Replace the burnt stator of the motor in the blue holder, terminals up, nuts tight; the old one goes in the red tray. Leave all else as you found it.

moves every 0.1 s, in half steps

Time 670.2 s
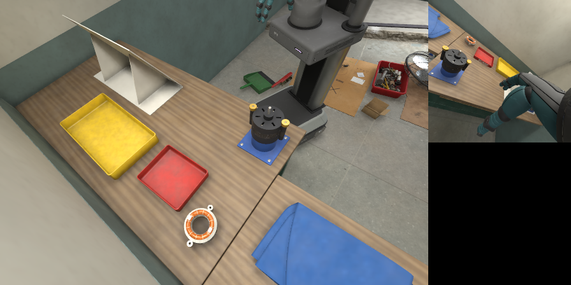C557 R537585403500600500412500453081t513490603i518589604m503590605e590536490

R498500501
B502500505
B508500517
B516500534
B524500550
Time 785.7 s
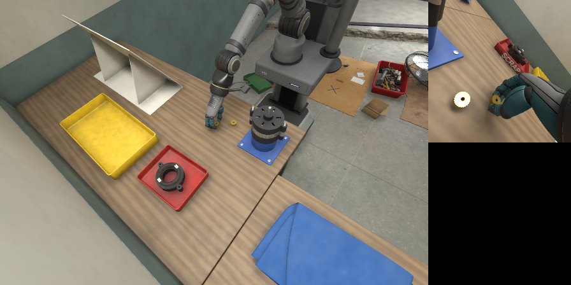C557 R487657364500600499438500421013t513525604i520552605m505550605e547576440

R503454498m500494497
R514422492i499494498
R527400484
R539384476
R546378472
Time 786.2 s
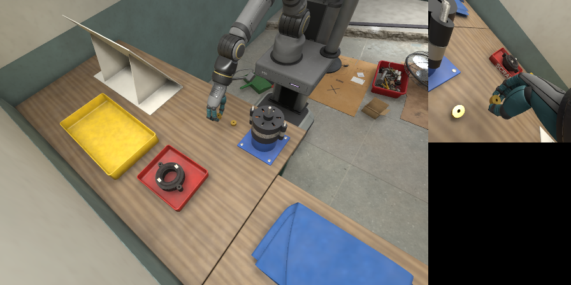C557 R491641362500600499438500421013t513525604i520552605m505550605e552572443

R551376469t501514496i499493498m500493497
R555378467
R560384464t501515495
R570394458503502501500
R586420449
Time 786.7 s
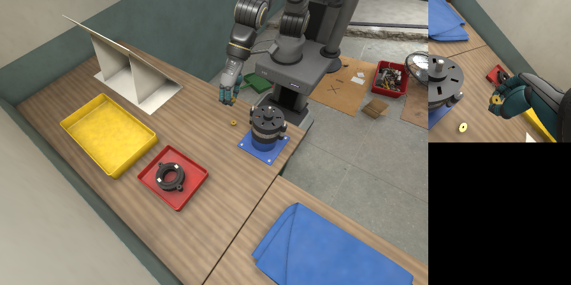C557 R504616355500600500438500421013t513525604i520552605m505550605e558570444

R601448439
R612476435500500500500
R616492433
R614506434
R605516437
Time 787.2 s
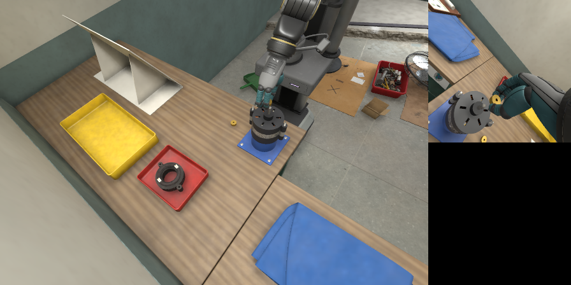C557 R527609341500600500438500422013t513525604i520552605m505550605e564572438

R577534454
R545544473
R515536491
R503520498
hold
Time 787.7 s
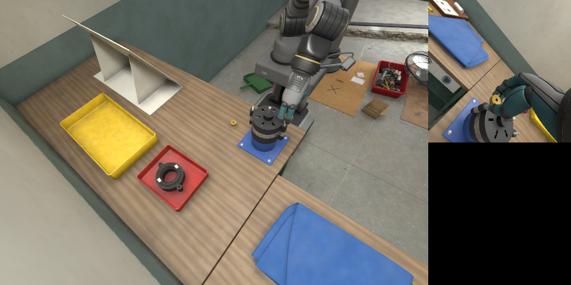C557 R538616335500600500438500422013t513525604i520552605m505550605e567574434

hold
hold
R497504502
R496510505
R496514505
R496514505
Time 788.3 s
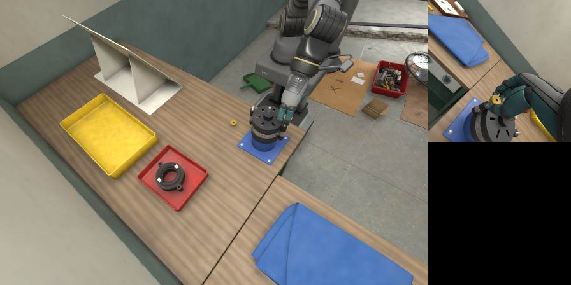C557 R538618336500600500438500422013t513525604i520552605m505550605e567573435

R497514502
R498514501
R498512501
R498512501
R498512501
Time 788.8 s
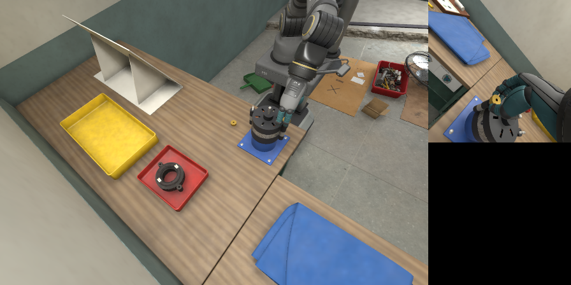C557 R538621336500600500438500422013t513526604i520552605m505551605e567573435

R498512501
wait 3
Rt501511497i499494498m500494498
Rt500504499i500498499m500498499
Rt500499500i500501500m500501500
Rt500499500i500501500m500501500
Rt500498500i500502500m500502500
Rt500498500i500502500m500502500
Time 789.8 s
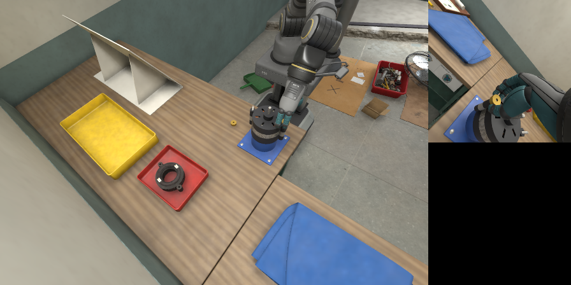C557 R538623336500600500438500422018t513523604i521554605m506553605e567573435

Rt500495500i500506500m500507500
Rm500507500
Rt500497500i499504500m500505500
hold
R499498503
R507498512
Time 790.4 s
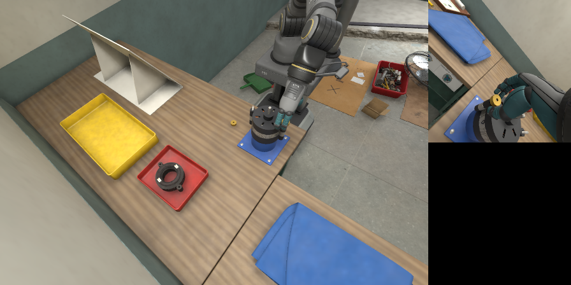C557 R538623336500600500438500422028t513519604i520560605m506560605e567573435

R513496525
R499496538
R477498539
R454498504i499493499m500497499
R449498461i499490499
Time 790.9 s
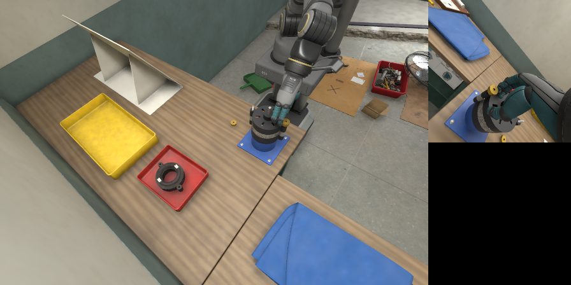C557 R536622341500600500438500422030t513519604i520563606m506560605e567571440

R475500438
R509502448i500499500
R533498462i500501500
R544498469
R561500496t509503501
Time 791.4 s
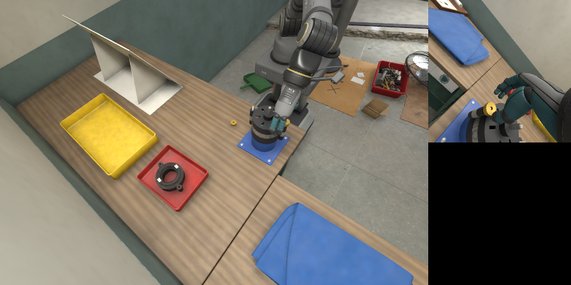C557 R535622332500600501438501422033t500514603i520559605m506559605e566577430

R571498529t515506501
R537498550t515512500
R490498553t503503500
R454500548t499500500
R437502547t497499500
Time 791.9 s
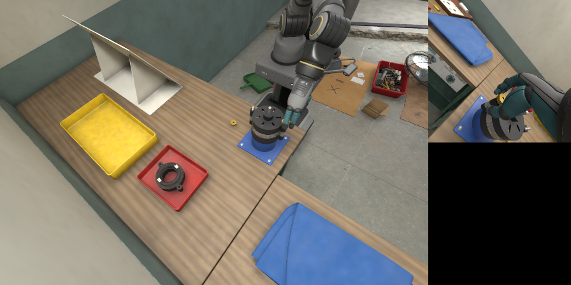C557 R541622338500600499438499421032t515520604i520560605m508569606e568571438

R438500509m497489498
R444500466i497491499
R476500440i499495500m499499500
R509502448i500499500
R533498462
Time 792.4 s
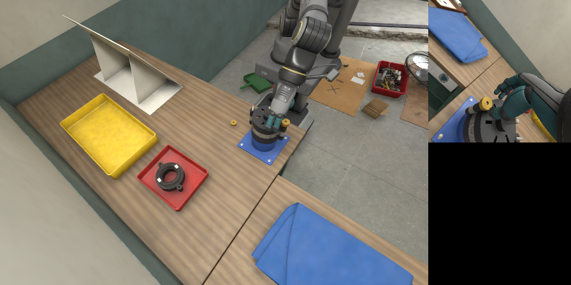C557 R532623334500600501438501422028t510518604i520559605m505559605e565576432

R543498467
R561500496t508502501
R571498529t515506501
R537500550t515511500
R488498554t503503500
